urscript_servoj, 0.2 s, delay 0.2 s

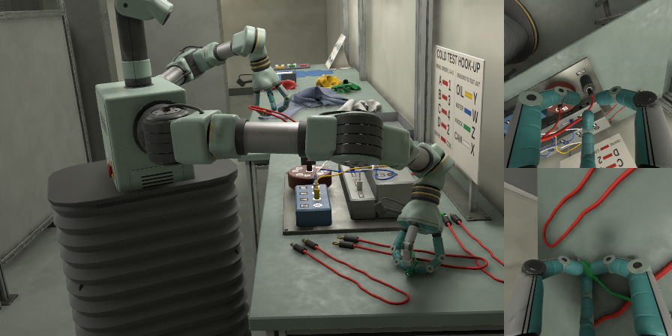R joints 91 39 -118 69 139 -124 35, 472 -417 6, -47 -35 -81, 66 48 -58, 13, tips 0 -16 131, 13 4 132, -13 5 132. L joints 106 56 -83 116 134 -122 -8, 474 290 228, 26 5 -97, 33 94 13, 25, tips 0 21 133, 18 -11 133, -18 -10 132. Torso joints 316. Base. Camera -138 -1248 561, 31 91 -29, 94 -34 -8
servoj([1.5919, 0.6841, -2.0643, 1.2091, 2.4318, -2.1668, 0.6150]) # right
rq_move(232) # right
set_thumb([0.000, -0.016, 0.131]) # right
set_index([0.013, 0.004, 0.132]) # right
set_middle([-0.013, 0.005, 0.132]) # right
servoj([1.8425, 0.9775, -1.4554, 2.0244, 2.3395, -2.1302, -0.1463]) # left
rq_move(210) # left
set_thumb([0.000, 0.021, 0.133]) # left
set_index([0.018, -0.011, 0.133]) # left
set_middle([-0.018, -0.010, 0.132]) # left
set_torso([0.316])
set_base([0.000, 0.000, 0.0000])

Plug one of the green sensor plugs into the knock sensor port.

servoj([1.6117, 0.6881, -2.0762, 1.2211, 2.4529, -2.1829, 0.6272]) # right
rq_move(255) # right
set_thumb([0.000, -0.014, 0.131]) # right
set_index([0.008, 0.004, 0.130]) # right
set_middle([-0.008, 0.005, 0.130]) # right
servoj([1.8435, 0.9771, -1.4556, 2.0241, 2.3407, -2.1308, -0.1459]) # left
rq_move(209) # left
set_thumb([0.000, 0.021, 0.132]) # left
set_index([0.018, -0.011, 0.132]) # left
set_middle([-0.018, -0.011, 0.132]) # left
set_base([0.000, 0.000, -0.0003])
